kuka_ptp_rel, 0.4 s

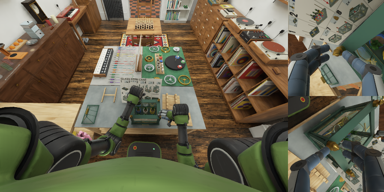R joints -4 -19 128 -2 -111 -64, 360 -125 231, 23 57 -79, 29 73 62, 26, tips 0 -22 146, 12 21 147, -12 21 146. L joints -22 3 107 2 -111 60, 510 122 231, 49 38 -79, -62 -48 -62, 26, tips 0 22 146, 12 -21 147, -12 -21 147. Torso joints 816. Base. Camera 98 3 986, 51 3 -86, 5 -100 0

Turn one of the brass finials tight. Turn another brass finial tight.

R: PTP_REL {A1 -2.33, A2 11.17, A3 -10.12, A4 0.66, A5 0.43, A6 -45.38}
R: GRIP(26.7)
L: PTP_REL {A1 0.98, A2 10.83, A3 -14.33, A4 -0.56, A5 5.26, A6 47.39}
L: GRIP(26.7)
